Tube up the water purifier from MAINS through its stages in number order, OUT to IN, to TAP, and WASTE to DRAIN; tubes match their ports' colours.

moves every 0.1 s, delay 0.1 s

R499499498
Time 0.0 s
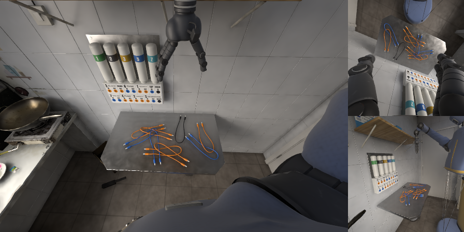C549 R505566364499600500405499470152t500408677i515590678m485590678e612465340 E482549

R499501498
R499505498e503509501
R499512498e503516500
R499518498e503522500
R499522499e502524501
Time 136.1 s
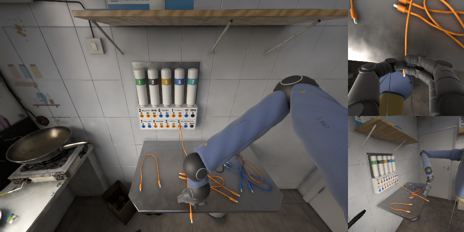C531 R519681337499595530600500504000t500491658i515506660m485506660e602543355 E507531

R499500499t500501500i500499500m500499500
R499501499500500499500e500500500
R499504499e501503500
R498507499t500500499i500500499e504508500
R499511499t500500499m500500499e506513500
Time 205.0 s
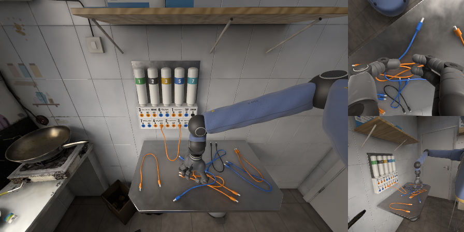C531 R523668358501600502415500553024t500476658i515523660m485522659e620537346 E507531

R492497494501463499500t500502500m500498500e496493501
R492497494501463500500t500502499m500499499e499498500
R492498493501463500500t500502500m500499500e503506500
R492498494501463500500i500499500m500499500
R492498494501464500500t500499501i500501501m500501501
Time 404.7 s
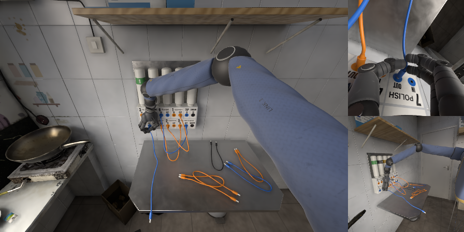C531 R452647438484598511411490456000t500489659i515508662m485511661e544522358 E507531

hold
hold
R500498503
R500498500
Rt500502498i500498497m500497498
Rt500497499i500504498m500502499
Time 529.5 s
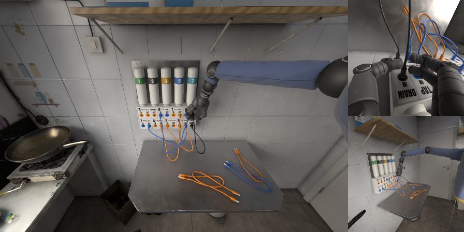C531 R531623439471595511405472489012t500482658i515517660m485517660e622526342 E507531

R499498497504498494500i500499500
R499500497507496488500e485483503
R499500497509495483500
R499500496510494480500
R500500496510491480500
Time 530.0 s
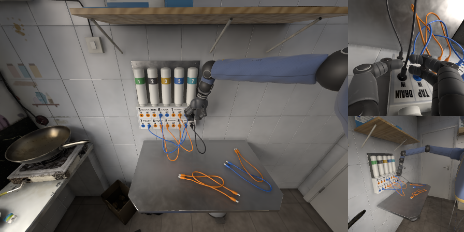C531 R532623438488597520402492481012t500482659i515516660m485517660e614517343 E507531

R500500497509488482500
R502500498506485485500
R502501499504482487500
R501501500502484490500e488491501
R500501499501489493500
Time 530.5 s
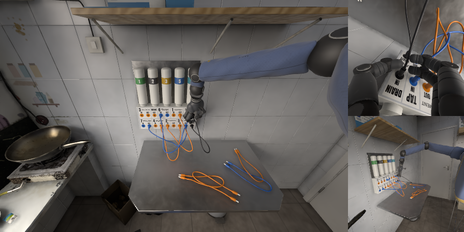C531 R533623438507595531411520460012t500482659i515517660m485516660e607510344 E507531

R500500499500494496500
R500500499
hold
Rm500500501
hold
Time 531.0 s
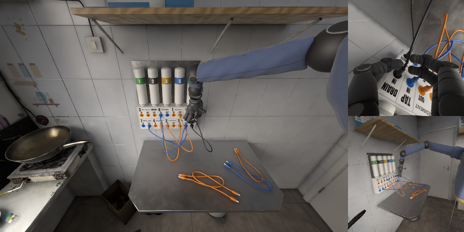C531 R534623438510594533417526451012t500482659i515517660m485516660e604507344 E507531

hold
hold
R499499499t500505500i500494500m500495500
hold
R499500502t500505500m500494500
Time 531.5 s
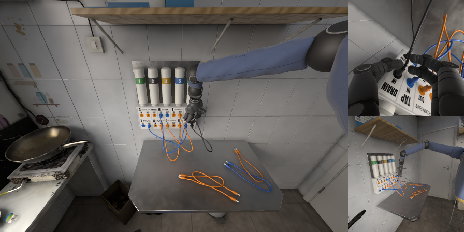C531 R533623438510594533417526451010t500483659i515516660m485515660e604507344 E507531

R499500506t500504500i500494499m500494499
R500500508t500503500i500499499m500494499
R499499510t500503500m500498499
R499499510t500503501
R499499511t500501499i500496498m500495497
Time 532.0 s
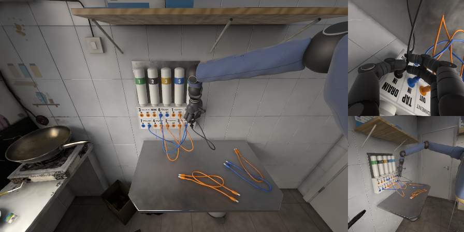C531 R533623441510594533417526450001t500490658i515515661m485512662e603508345 E507531

R499499511i500495498
R499499512m500492497
R500499512t500500499i500495498
Ri500495498m500491497
hold
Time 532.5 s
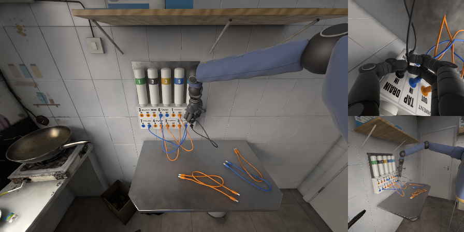C531 R534624443509594533418526449000t500492656i515514660m485515661e603509346 E507531

R499498511t500501500i500494499m500490497
hold
Ri500494498m500489496
Rt500502499
hold
Ri500493497m500488495
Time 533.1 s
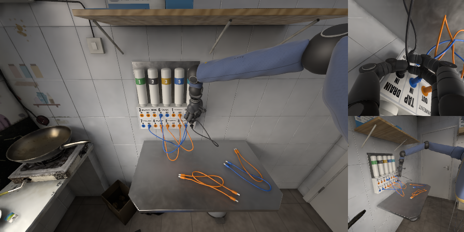C531 R534624443509594533418526449000t500493656i515513659m485515661e603509346 E507531

R498499509t500503498m500487495
R496499507
R495499506t500504498i500492497
R495499508m500486495
R496499511t500505497
R497498512t500506497i500491496m500486494
R498497512
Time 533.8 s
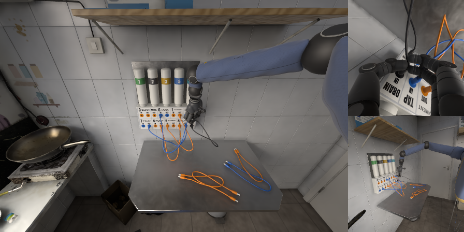C531 R534624443509594533418526449000t500492656i515513659m485515661e603509346 E507531

R499499511t500506496m500486494
R499500510t500506496i500491496m500485493
R498501509t500507496i500490496
R497501510m500484493
R497500510
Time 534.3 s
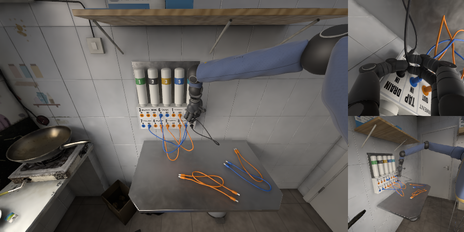C531 R534624444509594533418526449000t500493656i515512659m485514661e603510347 E507531

Rt500508495i500490495
Ri500489495m500483492
Rt500509495
hold
Rt500509494i500488494
Rt500510494m500482491
R497499507
R498499501t500510493i500487494m500481491
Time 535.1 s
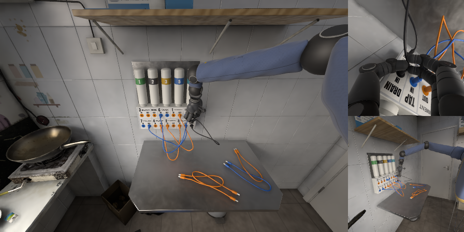C531 R534624444509594533418526449000t500493655i515512659m485514661e603510347 E507531

R499498497t500509494i500489495m500483492
Rt500500498i500496497m500492495
R499498499t500490502i500505500m500504498
R499498500t500486504i500509501m500508499
Rt500486504i500509502m500509501
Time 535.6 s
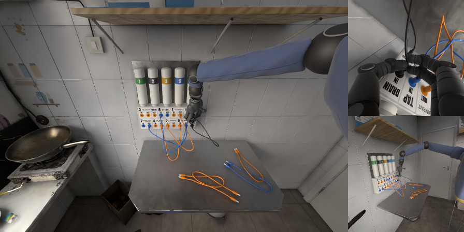C531 R534623441509594533418526449001t500490656i515513659m485513659e604509345 E507531

Rt500493501i500506501m500507501
hold
Ri500502501
R498494495i500501501
R498482486i500500501m500502501e504488493
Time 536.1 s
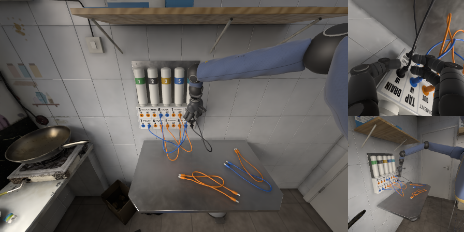C531 R534623441509594533417526450022t500477658i515523660m485521660e604509345 E507531

R501472473i500499500
R508468458i500498499m500499500
R519474451499502500500m500498500
R534486453498505501500i500498500e539490474
R545499459497510501500e540498476
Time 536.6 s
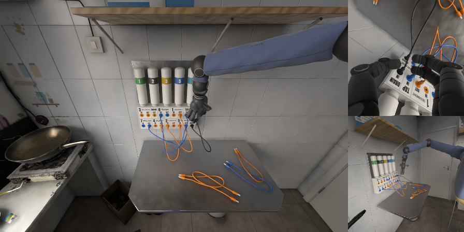C531 R539611426510594533417526452022t500477658i515522660m485522660e614500335 E507531

R550508465495516501500i500499500m500499500e531494477
R551516468494520502500e526495479
R550520471494521503500e529506482
R549525471494522503500e534518485
R550529472495522503500e535523486
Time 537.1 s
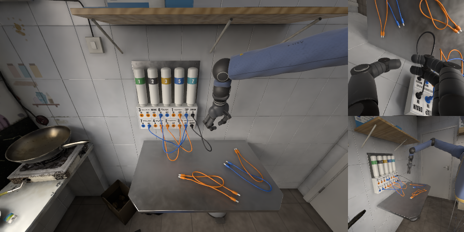C531 R564616407514596524405520475020t500477658i515521660m485521660e632497323 E507531

R549530472495522503500e536525484
R547529473496522504500e535526482
R546530472496521504500e537527478
R546529472496521504500e537526475
R547529473497521504500e537527472
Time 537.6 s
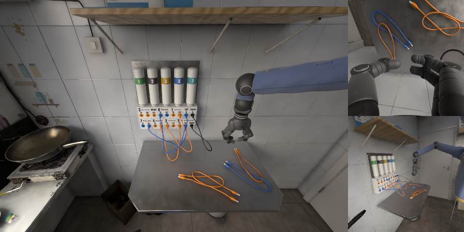C531 R591633392514599510402512514020t500477658i515521660m485521660e651509312 E507531

R547529473498521505500e537530469
R547529473498521505500e537531466
R545527474498520505500e533530466
R544527475499520505500e533535463
R544528474500519504500
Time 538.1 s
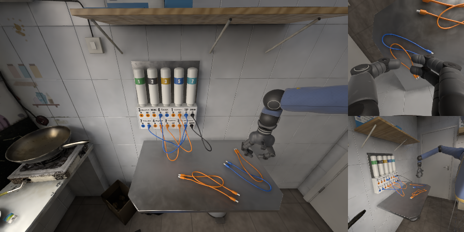C531 R616650378506600501414505550020t500477658i515521660m485521660e670524295 E507531

R546528473500517504500
R546528473500513503500
R542525476500508502500e519522464
R532520481e513514473
R520512488
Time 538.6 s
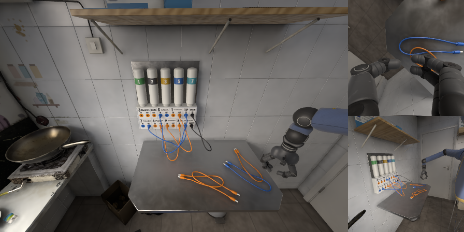C531 R641665364499600500430500572020t500477658i515521660m485521660e684540273 E507531

R508505494
R501499498
hold
R499498499
hold
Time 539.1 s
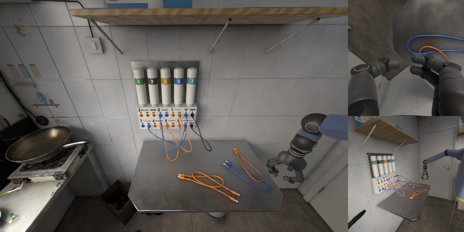C531 R646669361500600500430500572020t500477658i515521660m485520660e686542269 E507531

R499499499
R496507498500501499500
R493520496501502499500e501518503
R491530493501503500500e502525502
R490535491500504500500
R490534493500503500500e500521506
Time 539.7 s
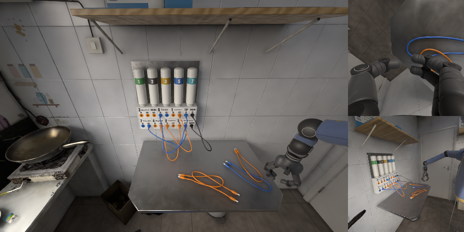C531 R645677360500600500432500574020t500477658i515521660m485520660e687547270 E507531

R491534495501503500500e500527504
R495528496501502500500
R498521498
R499514499
R499511499
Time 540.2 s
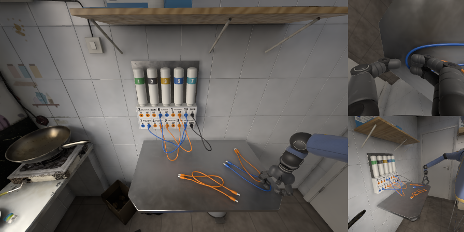C531 R641694357500600500436500576020t500477658i515521660m485520660e686557273 E507531

R499506499
hold
Rm500502504
Rt500501500m500503504
Rm500503505
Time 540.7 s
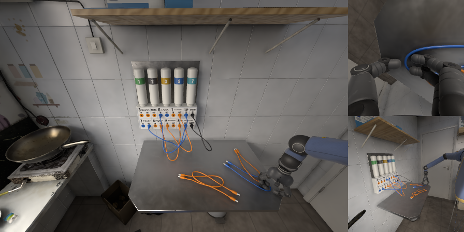C531 R641696358501600501435500576019t500478658i515520660m485519657e686558273 E507531

R500502497m500504505
R500500497t500502500i500499500m500505505
Rt500505500i500495500m500503503
hold
Rt500504500i500495500
Rt500503500i500495500m500502502
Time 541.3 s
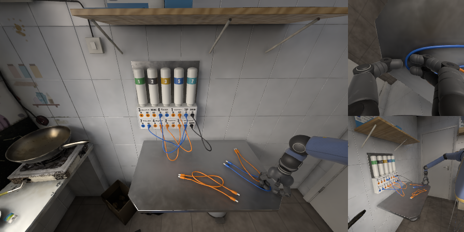C531 R641696358501600501435499576013t500482658i515517660m485520658e686558273 E507531

Rt500503500i500495500
Rt500503500i500495500
Rt500503500i500495500
Rt500503500i500495500
Rt500504500i500494499
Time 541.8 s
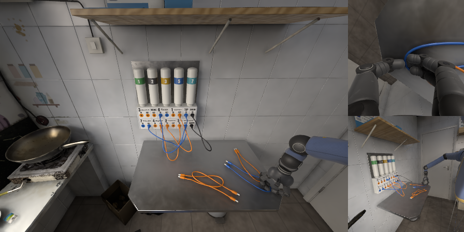C531 R641696358501600501435500576006t500486659i515511661m485520658e686558273 E507531

Ri500494499m500502502
Rt500499500i500494499
Rt500501498i500498498m500500501
Rt500503498i500497498m500499501
Ri500497498
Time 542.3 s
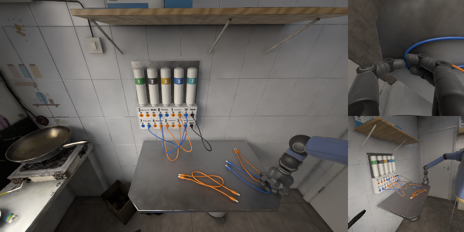C531 R641696358500600501436500576004t500487659i515507661m485520658e686558273 E507531

R500496498
R500490498
R499480499
R498470500e502489494
R495458502e500484497
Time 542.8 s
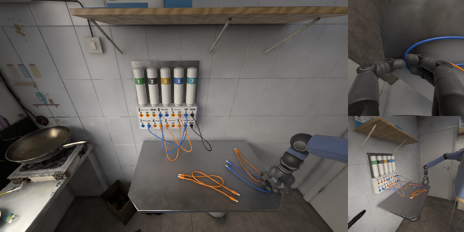C531 R641692357500600500436500576004t500487659i515508661m485520659e687557271 E507531

R492449505e499482499
R489443508e498480501
R488444509
R487445510
R485445511t500502499
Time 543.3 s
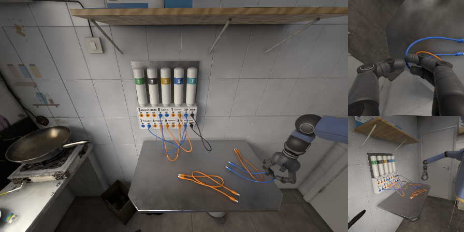C531 R638666361500600501436499576003t500489658i515507661m485520660e687547270 E507531

R483445512m500499500e491477514
R482446514e490474515
R482446515i500497498
R482447513t500502499e488474515
R483448513m500499499e485466515
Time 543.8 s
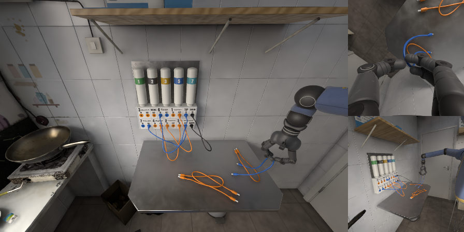C531 R629635369500600501436499576001t500489658i515506660m485520660e681532277 E507531

R483450513e483461514
R486458511e484464510
R489469507e486469506
R494482503e491480503
hold
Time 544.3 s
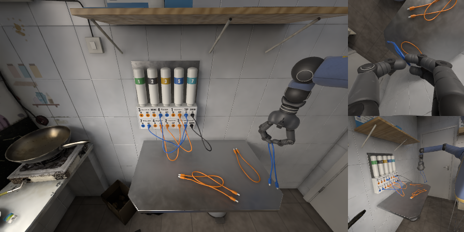C531 R622614375500600500436500576001t500490658i515506660m485519659e674513280 E507531

hold
hold
hold
hold
R498498499
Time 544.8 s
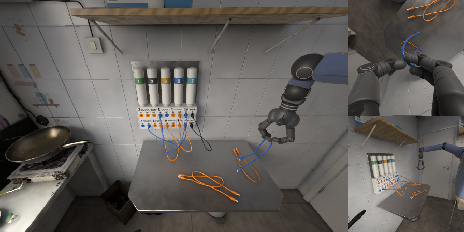C531 R622614375500600500436500576001t500490658i515506660m485519659e674513281 E507531

hold
hold
hold
hold
hold
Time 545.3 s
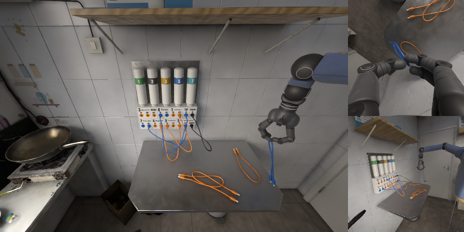C531 R622614375500600500436500576001t500490658i515506660m485519659e674513281 E507531

hold
hold
hold
hold
hold
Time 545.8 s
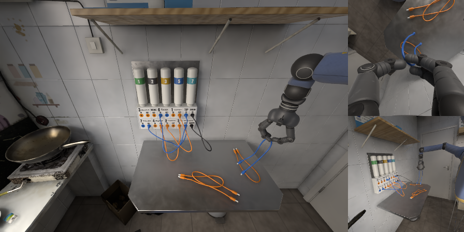C531 R622614375500600500436500576001t500490658i515506660m485519659e674513281 E507531

hold
hold
hold
hold
hold
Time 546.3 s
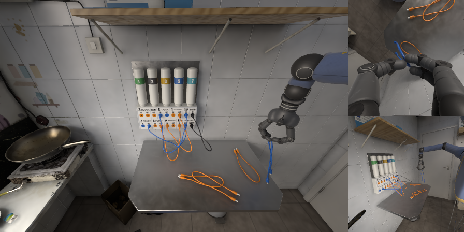C531 R622614375500600500436500576001t500490658i515506660m485519659e674513281 E507531

hold
hold
hold
hold
hold
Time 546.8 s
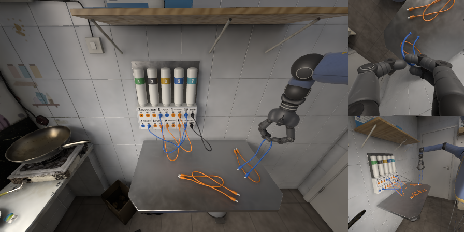C531 R622614375500600500436500576001t500490658i515506660m485519659e674513281 E507531

hold
hold
hold
hold
hold
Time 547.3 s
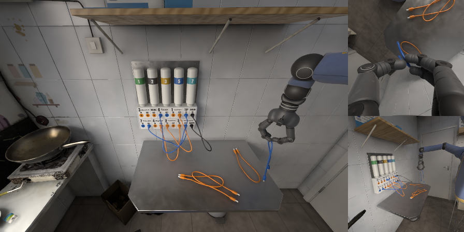C531 R622614375500600500436500576001t500490658i515506660m485519659e674513281 E507531

hold
hold
hold
hold
hold
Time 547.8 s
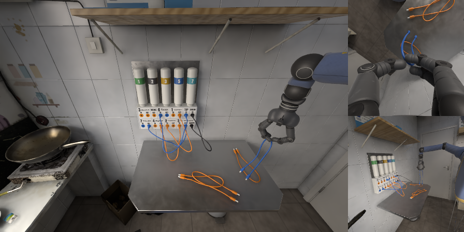C531 R622614375500600500436500576001t500490658i515506660m485519659e674513281 E507531

hold
hold
hold
hold
hold
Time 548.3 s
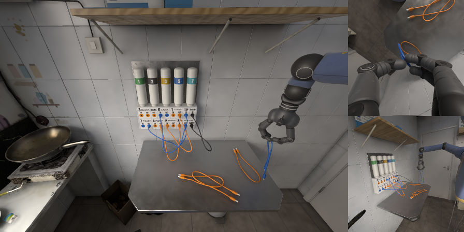C531 R622614375500600500436500576001t500490658i515506660m485519659e674513281 E507531

hold
hold
hold
hold
R481499496500499499500e492488506
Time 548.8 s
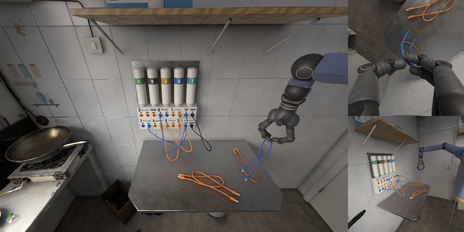C531 R622614375500600500436500576001t500490658i515506660m485519659e674513281 E507531

R462499493500498499500e483472510
R447499491500494500500e478469515
R440499489500491500500e479480520
R438500488500489500500e481489523
R438501488500487501500e479492525
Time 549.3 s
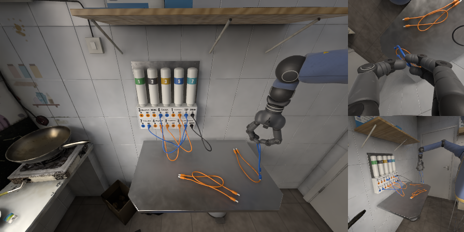C531 R602614372501600501430501571001t500490658i515506660m485519659e665502287 E507531

R437501488499486501500e477491527
R436501488499486501500e474492530
R436500489500486501500e472492530
R437500489500486501500e470493530
R437500488499486501500e467493531
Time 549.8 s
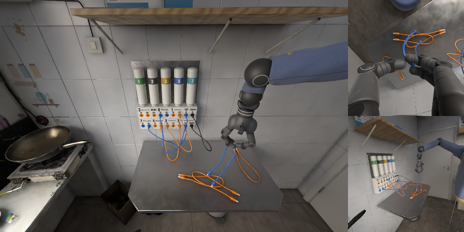C531 R569615366501600500414501552001t500490658i515506660m485519659e650495303 E507531

R437500489499486501500e464494531
R437500490500486501500e462495530
R437501489500487501500e459495530
R439501489500487501500e459496529
R440503490500487501500e460505531
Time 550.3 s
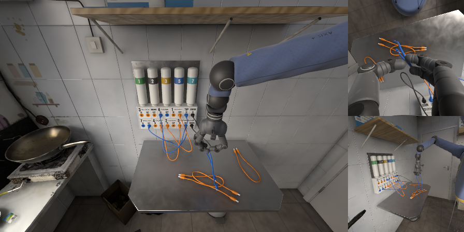C531 R536616360501600500404501529001t500490658i515506660m485519659e628489320 E507531

R441509492500487501500e459513533
R441517494500488501500e455516534
R445527496500491501500e453519533
R449536498500494501500e453523532
R453540500500497501500
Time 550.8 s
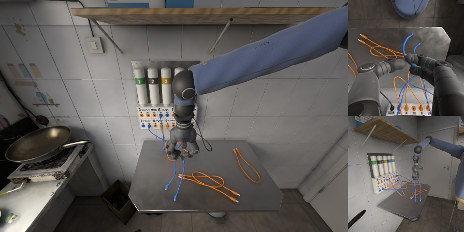C531 R505624357501600500400501507001t500490658i515506660m485519659e602494338 E507531

R454542501
R455544501
R455544502e454533523
R455544502
R456544501
